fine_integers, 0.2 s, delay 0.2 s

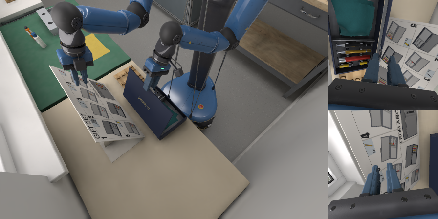R 671 -237 280, 33 -12 -94, -86 38 -35, 18. L 530 -25 215, 48 -18 -86, 81 -29 51, 22. Base. Camera 812 237 754, -37 -25 -89, -52 85 -3
67062,-23745,28032,-15799,24247,-4151,1824,52978,-2545,21473,21845,15308,4244,2183,0,0,0

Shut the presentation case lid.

67057,-23745,28038,-15797,24247,-4161,1824,47242,-420,16611,20430,14328,5418,2180,2,-1,-2
